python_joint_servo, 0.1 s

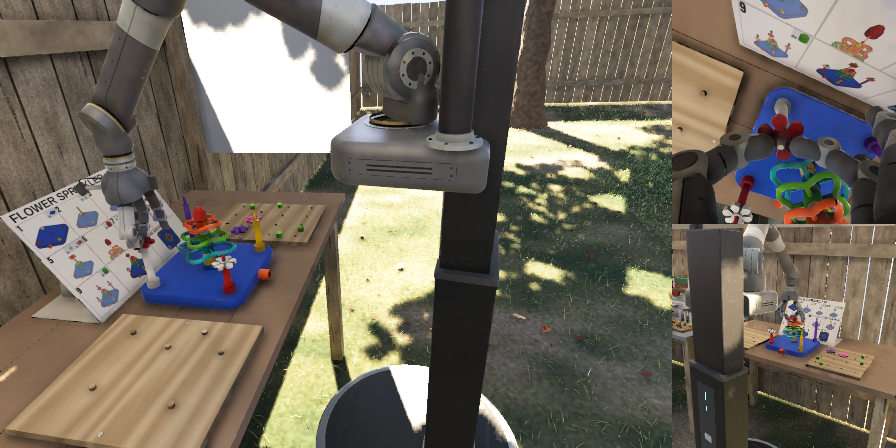R joints -38 53 -25 92 20 48 45, 621 207 143, 1 1 -100, 49 -87 -1, 15, tips 0 -22 158, 30 95 176, 0 16 160, -30 95 176. Torso joints 919. Base. Camera -104 833 559, 32 -84 -43, -94 -33 -5
arm.servo_j([-0.667, 0.933, -0.443, 1.606, 0.342, 0.838, 0.794])
arm.gripper.move(0.015)
arm.move_thumb(0.000, -0.022, 0.158)
arm.move_index(0.030, 0.095, 0.176)
arm.move_middle(0.000, 0.016, 0.160)
arm.move_ring(-0.030, 0.095, 0.176)
torso.move(0.919)
base.move(0.000, 0.000, 0.000)

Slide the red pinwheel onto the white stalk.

arm.servo_j([-0.675, 0.904, -0.455, 1.612, 0.323, 0.864, 0.794])
arm.gripper.move(0.028)
arm.move_thumb(0.000, -0.030, 0.158)
arm.move_index(0.030, 0.104, 0.172)
arm.move_middle(0.000, 0.025, 0.160)
arm.move_ring(-0.030, 0.103, 0.172)
